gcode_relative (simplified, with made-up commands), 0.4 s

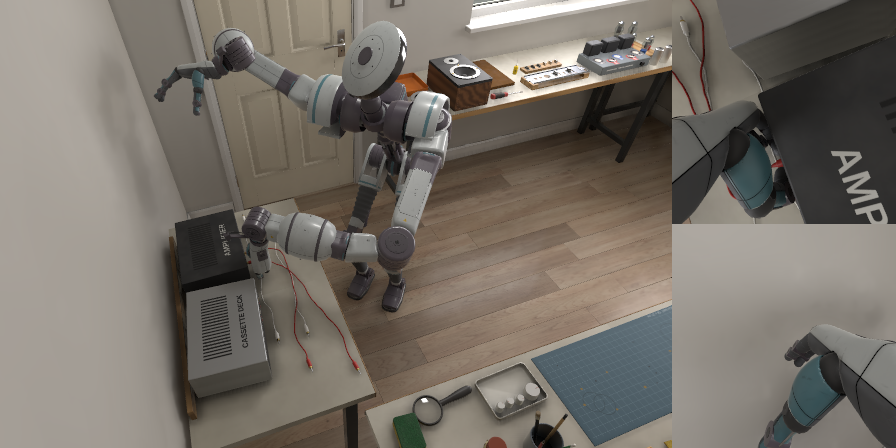R 493 -536 553, 75 -12 -65, 1 -98 19, 119, tips 21 -14 152, 30 130 154, 6 130 155. L 627 -266 36, -39 -58 -71, -42 -58 70, 9, tips 22 -37 133, 27 -79 135, 9 -55 82. Base. Camera 1464 499 1277, -64 -32 -70, -42 91 -4

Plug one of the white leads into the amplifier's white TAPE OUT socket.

T2 G91 G1 X0.2 Y21.2 Z27.7 A0.5 B-1.6 C-2.8 S12.9
T2 M100 (thumb) 0.5 -1.4 -0.8
T2 M100 (index) 0.2 1.3 -0.3
T2 M100 (middle) 0.0 1.1 7.2
